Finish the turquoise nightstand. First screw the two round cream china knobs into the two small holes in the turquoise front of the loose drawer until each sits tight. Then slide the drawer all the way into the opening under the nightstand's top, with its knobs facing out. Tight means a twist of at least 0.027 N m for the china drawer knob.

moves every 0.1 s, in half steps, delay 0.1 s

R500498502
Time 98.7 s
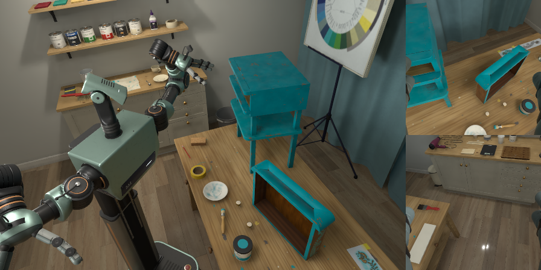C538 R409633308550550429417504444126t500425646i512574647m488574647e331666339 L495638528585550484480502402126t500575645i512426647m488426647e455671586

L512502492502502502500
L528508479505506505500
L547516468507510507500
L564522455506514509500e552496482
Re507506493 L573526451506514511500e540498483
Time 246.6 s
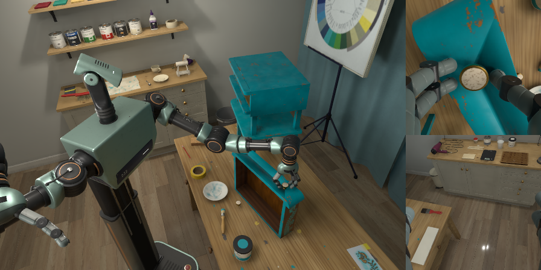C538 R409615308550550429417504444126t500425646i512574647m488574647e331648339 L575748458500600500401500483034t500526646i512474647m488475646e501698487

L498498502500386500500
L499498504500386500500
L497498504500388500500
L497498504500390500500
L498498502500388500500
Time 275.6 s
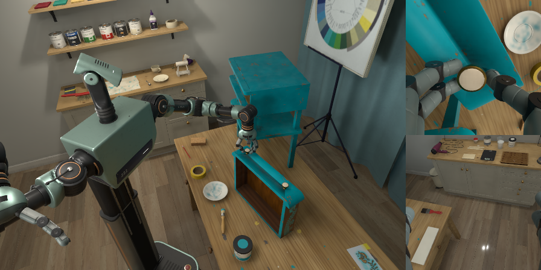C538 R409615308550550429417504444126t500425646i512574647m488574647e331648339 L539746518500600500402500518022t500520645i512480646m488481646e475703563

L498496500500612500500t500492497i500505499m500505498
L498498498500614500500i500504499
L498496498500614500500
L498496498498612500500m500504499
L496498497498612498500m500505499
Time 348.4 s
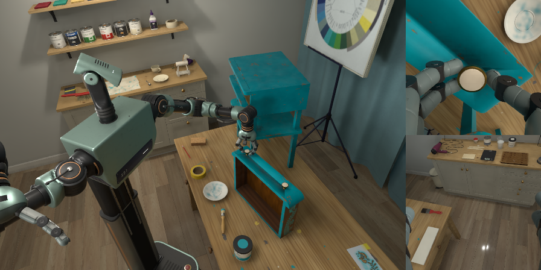C538 R409615309550550429417504444126t500425646i512574647m488574647e331648339 L539748518499600500409500542022t500521645i512481646m488481646e475703563

L498496500498616498500
L498496498498614498500
L498496498500612500500
L498496498500612500500
L496496497498614500500
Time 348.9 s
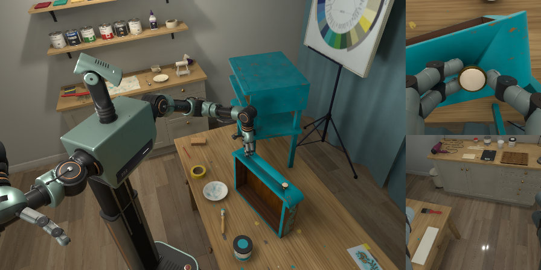C538 R409615309550550429417504444126t500425646i512574647m488574647e331648339 L539748518499600500489500599022t500521645i512481646m488481646e475703563

L496496497498614500500
L496496497500612498500
L496496499500612498500
L496496499498612500500
L496496499498614500500
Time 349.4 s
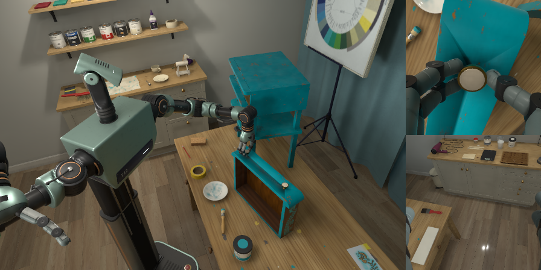C538 R409615308550550429417504444126t500425646i512574647m488574647e331648339 L539748518500600500580500560022t500521645i512481646m488481646e475703563

L498496500500616500500
L496496499500614498500
L496496499500606498500
L496496501500568500500
L496496501500526500500
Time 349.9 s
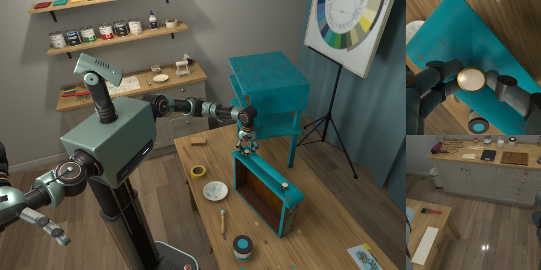C538 R409615308550550429417504444126t500425646i512574647m488574647e331648339 L539748518500600500593500464022t500521645i512481646m488481646e475703563

hold
hold
L496496501500496500500t500493498i500504498m500504499
L496496501500492500500t500497500i500501500m500501500
L498496502500486500500t500501500i500499500m500499500
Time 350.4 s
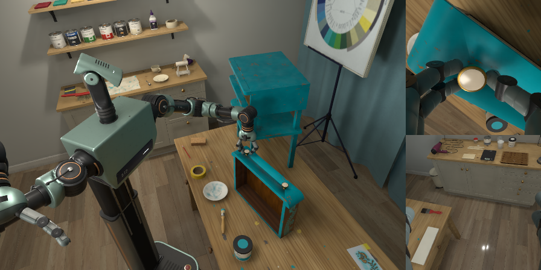C538 R409615308550550429417504444126t500425646i512574647m488574647e331648339 L539748518500600500589500454023t500521645i512481646m488481646e475703563

L498496502500476500500t500502500i500498500m500498500
L498498502500444500500t500503500i500497500m500497500
L498498502500410500500i500497500m500497500
L498498502500392500500t500501499
L498498502500388502500t500501500i500497500m500498500
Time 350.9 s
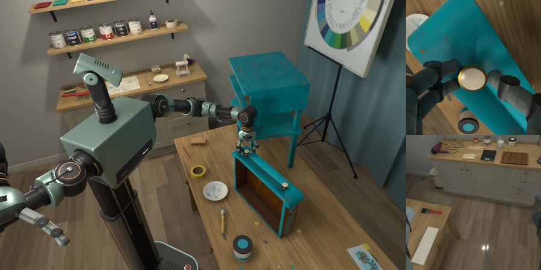C538 R409615308550550429417504444126t500425646i512574647m488574647e331648339 L539747518500600500600500494029t500524645i512478646m488478646e475703563

L498500502500386502500t500501500m500498500
L498500500500390500500
L498498500500388500500t500501500
L498498502500386500500m500499500
L498498502500388500500
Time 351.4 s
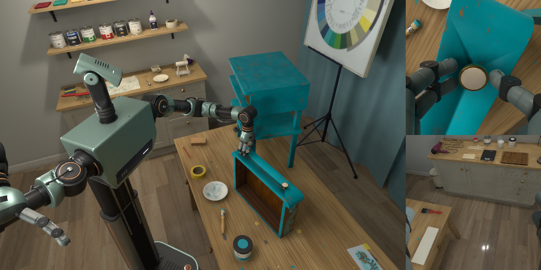C538 R409615308550550429417504444126t500425646i512574647m488574647e331648339 L539748518500600500558501582033t500525645i512475646m488475646e475703563

L498498502500386500500
L498498502500386500500
L498498502500388502500
L498498502500388502500
L498498502500390500500
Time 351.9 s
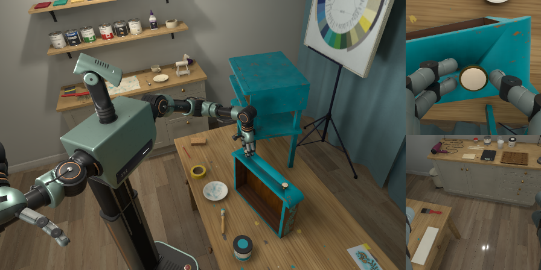C538 R409615308550550429417504444126t500425646i512574647m488574647e331648339 L539748518500600500460500592034t500526645i512475646m488475646e475703563

L498498502502388500500
L498498502500386500500
L498500500500388500500
L498498502500388500500
L498498502500386500500
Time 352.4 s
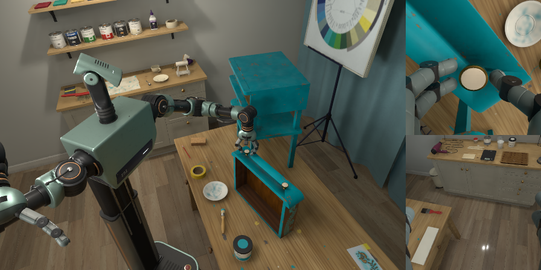C538 R409615308550550429417504444126t500425646i512574647m488574647e331648339 L539748518500600500401500515034t500526645i512475646m488475646e475703563

L500498502500388500500
L498500500500390502500
L498498502500388502500
L498498502500388500500
L498498502502390500500
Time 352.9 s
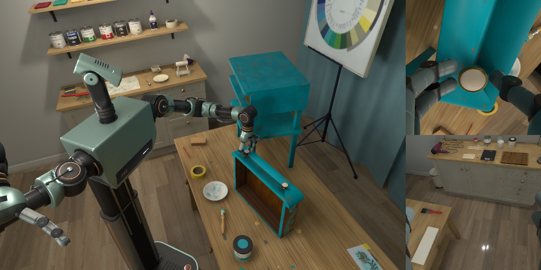C538 R409615308550550429417504444126t500425646i512574647m488574647e331648339 L539748518499600499436499423034t500526645i512475646m488475646e475703563

L498498502500388500500
L498498502500386500500
L498498502500386500500
L498498500500396500500
L498498502500432500500
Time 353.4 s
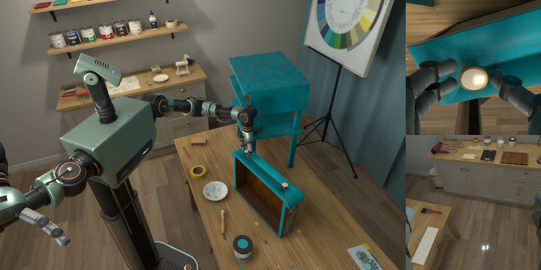C538 R409615308550550429417504444126t500425646i512574647m488574647e331648339 L539748518500600499531500405034t500526645i512475646m488475646e475703564

L498498502500476500500
hold
hold
L498500502500504500500t500496500i500503500m500504500
L498500502500516500500i500504500
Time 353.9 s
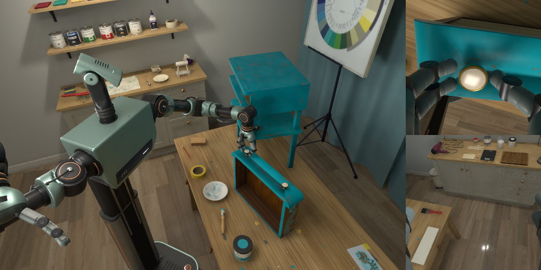C538 R409615308550550429417504444126t500425646i512574647m488574647e331648339 L539747518500600500558500419034t500526645i512475646m488475646e475703564

L498498502500552500500t500496500m500504500
L498498500500590500500t500501500i500504500m500504500
L498498502500608500500t500497499i500501500m500501500
L498498502500612500500t500492498i500504499m500504499
L498498502498616498500t500488497i500506498m500507498
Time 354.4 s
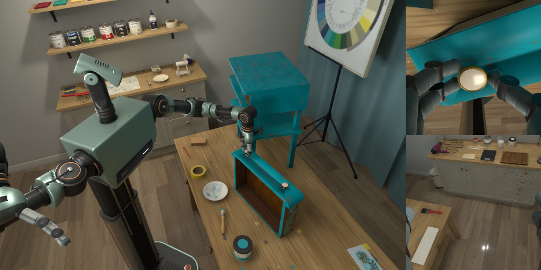C538 R409615308550550429417504444126t500425646i512574647m488574647e331648339 L539748518499600500507500400026t500523645i512479646m488480646e475703563

L498498502498614498500i500506498
L499498504500612500500t500490497i500507498m500508498
L499498504500614500500
L500498502500614500500
L498498502500612498500
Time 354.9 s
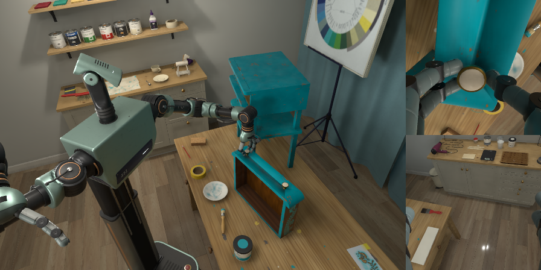C538 R409615308550550429417504444126t500425646i512574647m488574647e331648339 L539748518499600500417499444022t500520645i512481646m488481646e475703563

L498498502498612500500
L500496502498616500500
L500498500500612500500
L500498500500614498500t500491497i500505499m500506498
L498496500498612498500
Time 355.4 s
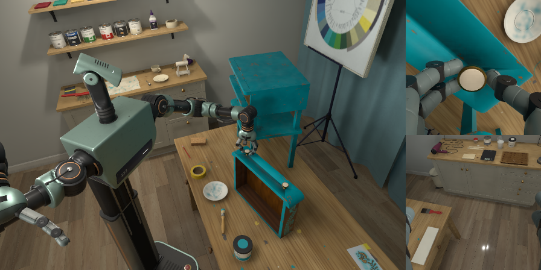C538 R409615308550550429417504444126t500425646i512574647m488574647e331648339 L539748518499600500409499542022t500521645i512481646m488481646e475704563

L500496500498614500500t500491497
L500498500500614500500m500505498
L498498498500614500500t500492497
L498498498498616498500
L498498498498614498500i500504499
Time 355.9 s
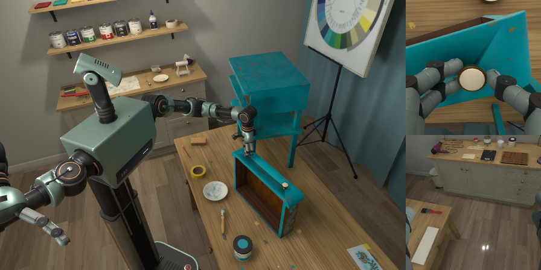C538 R409615308550550429417504444126t500425646i512574647m488574647e331648339 L538748518499600500489500599023t500521645i512481646m488481646e475704563

L498496500498614500500t500491497i500504499
L498496500500614500500t500490497i500505498m500506498
L498498498500612500500
L496498497500614500500i500506498
L496496499498612500500
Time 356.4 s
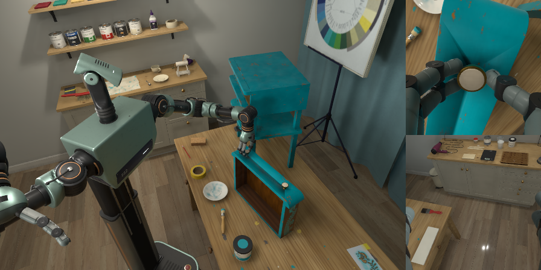C538 R409615308550550429417504444126t500425646i512574647m488574647e331648339 L539748518499600500580501560022t500521645i512481646m488481646e475704563

L496496499498614498500
L496496499498614498500
L496496499500606500500
L496496501500568500500
hold
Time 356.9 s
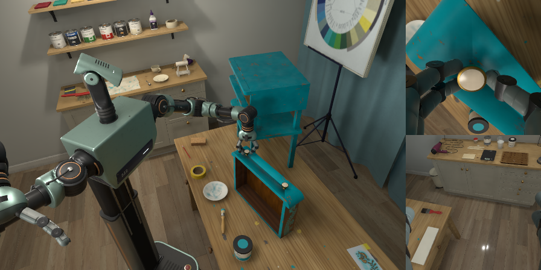C538 R409615308550550429417504444126t500425646i512574647m488574647e331648339 L539748518500600500594500465022t500521645i512481646m488481646e475703563

hold
hold
L496498501500496500500t500495498i500503499m500503499
L496498501500492500500t500499500i500501500m500501500
L496496501500488500500t500502500i500498500m500498500
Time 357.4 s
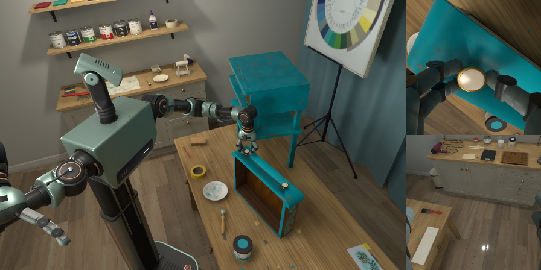C538 R409615308550550429417504444126t500425646i512574647m488574647e331648339 L539748518500600500589500455023t500521645i512481646m488481646e475703563

L498496502500478500500t500503500i500497500m500497500
L498498502500444500500t500503500i500496500m500496500
L498498502500408500500
L498498502500392500500t500502500i500497500
L498500500500388500500m500498500
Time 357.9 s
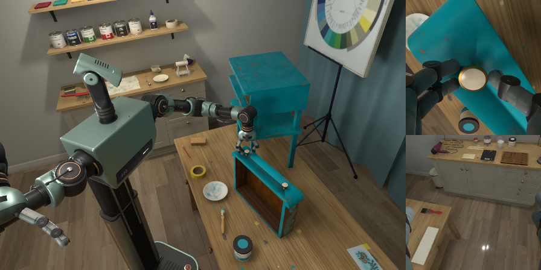C538 R409615308550550429417504444126t500425646i512574647m488574647e331648339 L539748518500600500600500494031t500525646i512477646m488477646e475703564

L498500500500388502500
L498498502500390502500i500499500
L500498502500390500500
L498498502502388500500
L498498502500386500500
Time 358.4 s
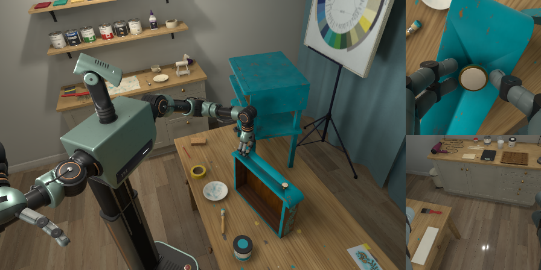C538 R409615308550550429417504444126t500425646i512574647m488574647e331648339 L539748518500600499559501581034t500526646i512475646m488475646e475703563

L498498502500386500500
L498498502500388500500
L498498500500388502500
L498498502500388502500
L498498502500388500500
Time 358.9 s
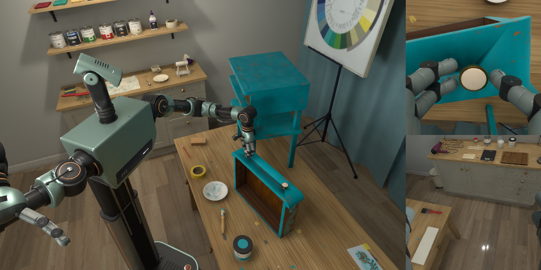C538 R409615308550550429417504444126t500425646i512574647m488574647e331648339 L539748518500600500461500592034t500526646i512475646m488475646e475703563

L498498502500390500500
L498498502500390500500
L498498502500388500500
L498498502500386500500
L498500502500386502500
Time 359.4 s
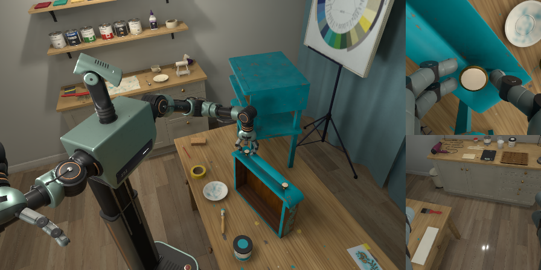C538 R409615308550550429417504444126t500425646i512574647m488574647e331648339 L539748518500600500401500515034t500526646i512475646m488475646e475703563

L500500502500390502500
L500498500500390500500
L498498500502386500500
L496498501502386500500
L498498502500388500500
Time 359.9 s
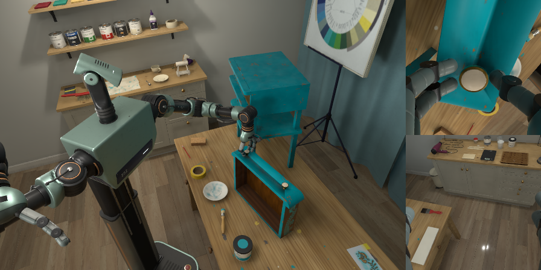C538 R409615308550550429417504444126t500425646i512574647m488574647e331648339 L539748518499600500436499423034t500526646i512475646m488475646e475704563

L498498502500388500500
L498498502500390500500
L498498502500390500500
L498498502500394500500
L498498502500432500500
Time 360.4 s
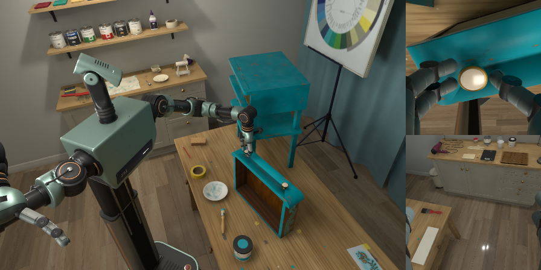C538 R409615308550550429417504444126t500425646i512574647m488574647e331648339 L539748518500600500531500405034t500526646i512475646m488475646e475703563

L498498502500474500500
hold
hold
L498500502500504500500t500496500i500503500m500503500
L498498502500516500500t500495500i500504500m500504500
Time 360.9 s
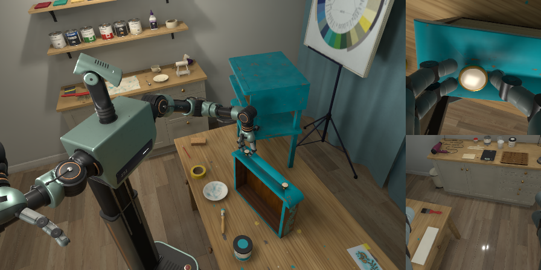C538 R409615308550550429417504444126t500425646i512574647m488574647e331648339 L539748518500600500558500419034t500526646i512475646m488475646e475703564

L498498500500552500500t500495500
L498498500500590500500t500499500i500501501m500501501
L498498502500610500500t500497499i500501500m500501500
L497498504500612500500t500493498i500503499m500503499
L497498504498612500500t500490496i500507497m500507497
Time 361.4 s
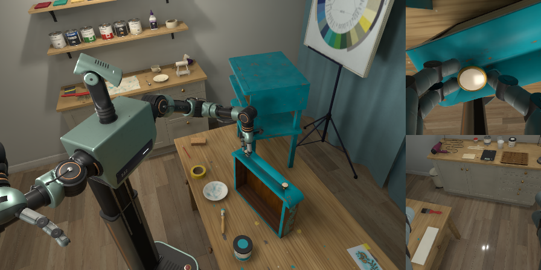C538 R409615308550550429417504444126t500425646i512574647m488574647e331648339 L539748518499600500505500400027t500522646i512478647m488478647e475704563

L497498504498612500500t500490496i500506498m500506498
L499498504500612498500t500489496i500507498m500507498
L500498502500614498500
L498496502498616500500t500490497
L498496502498614500500i500506499
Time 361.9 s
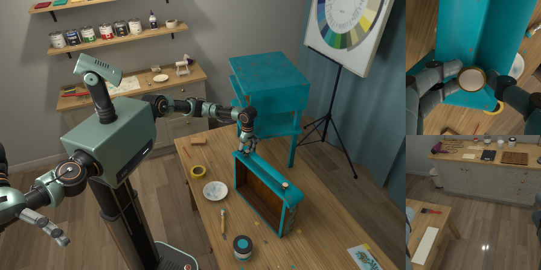C538 R409615308550550429417504444126t500425646i512574647m488574647e331648339 L539748518500600500417500444022t500520645i512481645m488480646e475704563

L500498502500612498500
L500498500500612498500
L498498500500614500500
L498496500498614500500
L500496500498612500500
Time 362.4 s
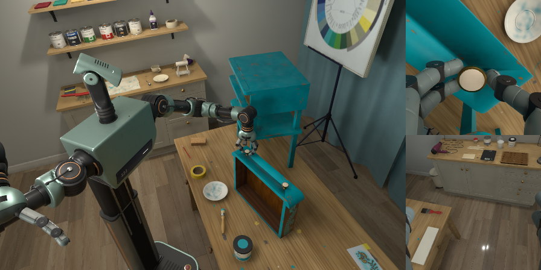C538 R409615308550550429417504444126t500425646i512574647m488574647e331648339 L538748518500600500409500542022t500520645i512481646m488480646e475704563

L500498500500614500500
L500498498500614498500
L498496498498614498500
L498496498498614500500
L498498498500614500500
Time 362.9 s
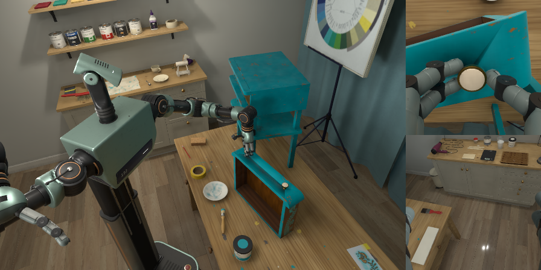C538 R409615308550550429417504444126t500425646i512574647m488574647e331648339 L539748518500600500489500599022t500521645i512481646m488481646e475703563

L498498498500614500500
L498496500498616500500
L496496499498614500500
L496496499500612498500t500491497i500505498m500505499
L496496499500616498500
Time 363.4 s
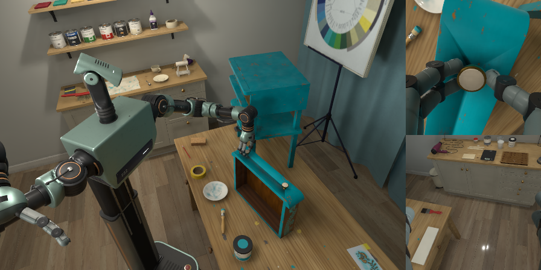C538 R409615308550550429417504444126t500425646i512574647m488574647e331648339 L539748518499600499579501561022t500520645i512481646m488480646e475703563

L496498499498614500500
L496498499498614500500
L496496501500606500500
L496496501500570498500
hold
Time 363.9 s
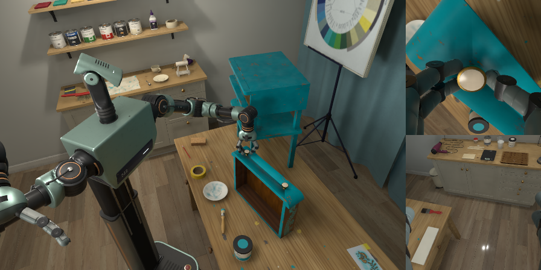C538 R409615308550550429417504444126t500425646i512574647m488574647e331648339 L539748518499600500593500464023t500520645i512481646m488480646e475704563

L496496501500504500500
hold
hold
L496498501500496500500t500493498i500504499m500504499
L496498501500492500500t500498500i500501500m500501500
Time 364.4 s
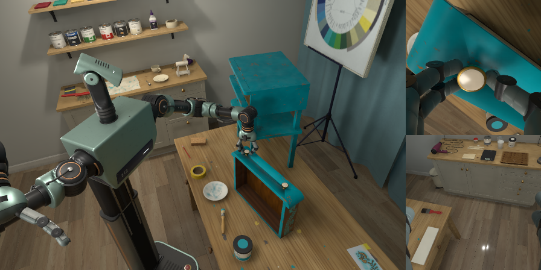C538 R409615308550550429417504444126t500425646i512574647m488574647e331648339 L539748518500600500588500453023t500520645i512481646m488480646e475703563

L495496503500486500500t500501500i500499500m500499500
L497496504500476500500t500502500i500498500m500498500
L498498502500444500500t500502499i500496500m500496500
L498498500500410500500t500502499i500496500m500496500
L498498502500392500500
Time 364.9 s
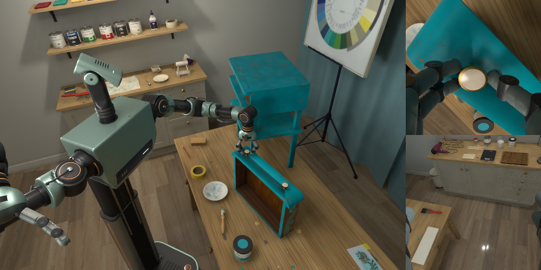C538 R409615308550550429417504444126t500425646i512574647m488574647e331648339 L539748518499600500597500475028t500524646i512479646m488478646e475703563

L498498502500388500500i500499500
L498500502500386500500t500501500i500499500
L498500502500388502500m500499500
L498498502500390502500i500499500
L500498500502388500500t500501500
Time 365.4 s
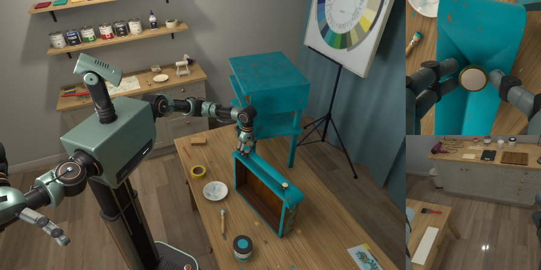C538 R409615308550550429417504444126t500425646i512574647m488574647e331648339 L539748518500600499573501568033t500525645i512476646m488475646e475703564

L498498500502388500500i500499500
L498498502500386500500
L497498504500388500500
L498498502500386500500
L498498502500388500500
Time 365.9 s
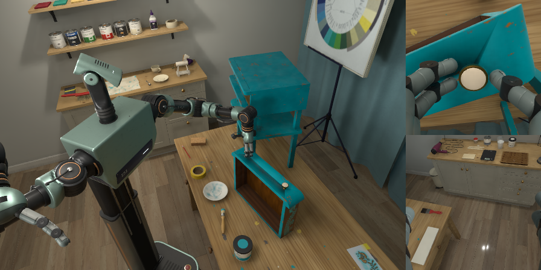C538 R409615308550550429417504444126t500425646i512574647m488574647e331648339 L539748518500600500480500598034t500526645i512475646m488475646e475703563

L498498502500390500500
L498498502500386500500
L498498500500386500500
L498498502500388500500
L498498502500388502500
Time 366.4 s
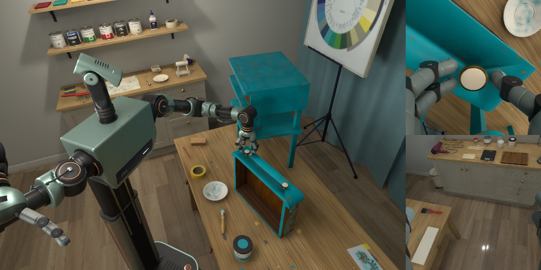C538 R409615308550550429417504444126t500425646i512574647m488574647e331648339 L539748518500600500406500534034t500526645i512475646m488475646e475703563

L498498502500388500500
L498500500500386500500
L498498502500388500500
L498498502500386500500
L498498502500386500500
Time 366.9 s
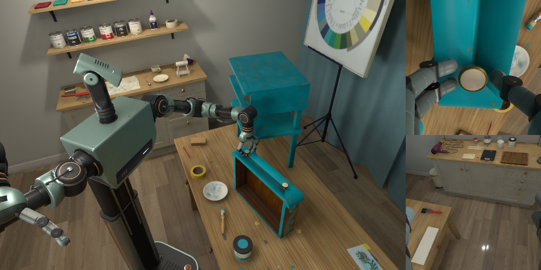C538 R409615308550550429417504444126t500425646i512574647m488574647e331648339 L539748518500600500421499438034t500526645i512475646m488475646e475703563

L498500502500390500500
L500498502500388500500
L500498502500388500500
L498498500500388500500
L498498502500396502500
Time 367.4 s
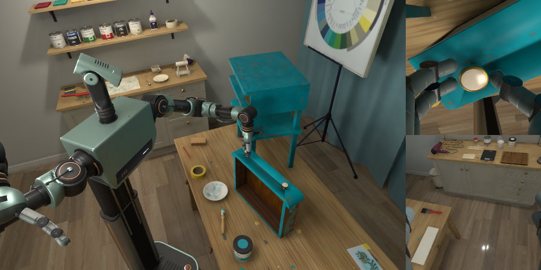C538 R409615308550550429417504444126t500425646i512574647m488574647e331648339 L539748518500600500512500401034t500526645i512475646m488475646e475703563

L498498502500434500500
L498498502500474500500
hold
hold
L498498502500504500500t500497500i500503500m500504500
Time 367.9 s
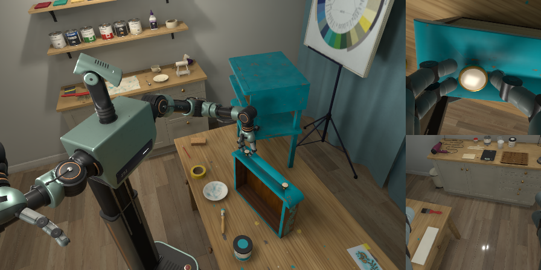C538 R409615308550550429417504444126t500425646i512574647m488574647e331648339 L539748518500600500559500419034t500526645i512475646m488475646e475703563

L498498502500516500500t500496500i500504500
L498498502500552500500m500504500
L498498502500590500500t500496500i500504500m500504500
L498500502500608498500t500498500i500501500m500501500
L498500502500614498500t500495498i500502499m500503499
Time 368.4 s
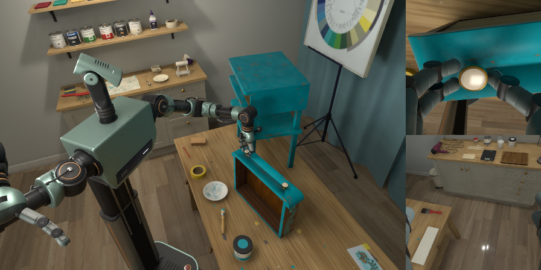C538 R409615308550550429417504444126t500425646i512574647m488574647e331648339 L539748518499600500527500404027t500523645i512479646m488479646e475703563

L498498502500614500500t500492497i500505498m500506498
L498498502498614500500t500491497
L499498504498612500500t500491497i500506498m500507498
L499498504500616500500i500506499m500507498
L498498502500614500500
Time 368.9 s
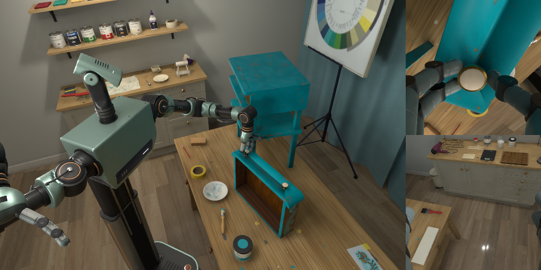C538 R409615308550550429417504444126t500425646i512574647m488574647e331648339 L539748518500600499431499428023t500521644i512481645m488481646e475703563

L498498502498614498500
L498498502498612498500
L500498502500614500500t500491497
L500498502500612500500
L500498502500612500500
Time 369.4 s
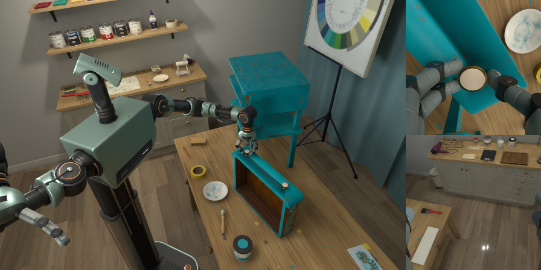C538 R409615308550550429417504444126t500425646i512574647m488574647e331648339 L538748518499600500403500523023t500521644i512481646m488481646e475704563

L498498500498614498500
L498498500498614500500
L498498500500614500500
L500498500500614500500
L498496500498612498500
